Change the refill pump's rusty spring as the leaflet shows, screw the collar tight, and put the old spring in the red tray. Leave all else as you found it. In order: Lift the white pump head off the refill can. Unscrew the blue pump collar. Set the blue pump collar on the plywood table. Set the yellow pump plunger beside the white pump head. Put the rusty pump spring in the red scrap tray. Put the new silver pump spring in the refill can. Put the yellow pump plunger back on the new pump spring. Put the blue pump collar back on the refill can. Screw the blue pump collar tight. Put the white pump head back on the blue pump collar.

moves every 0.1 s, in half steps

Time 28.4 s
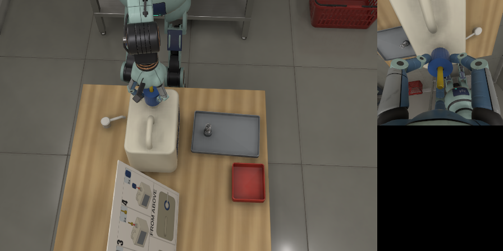C563 R470770413500600500430501571044t500471646i526515646m473515646e461686497

R500498500500398500500
R500498500502398500500
R500498500502396500500
R500498500500396500500
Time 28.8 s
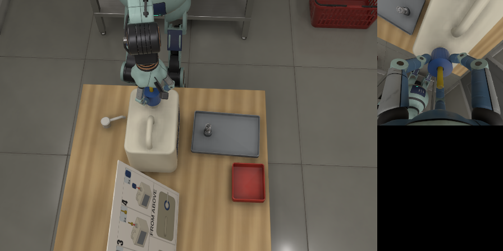C563 R470770413500600501400500492044t500470646i526515646m473515646e461686497

R500498500500398498500
R500498498500398500500
R500498498500398500500
R500498500500398500500i493495498
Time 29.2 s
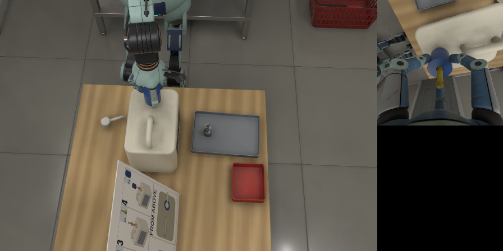C563 R470770413500600500427500432044t500470646i525515646m473515646e461686497

R500500498502396500500
R500500498502396500500
R500500498500396498500
R500500500500398498500
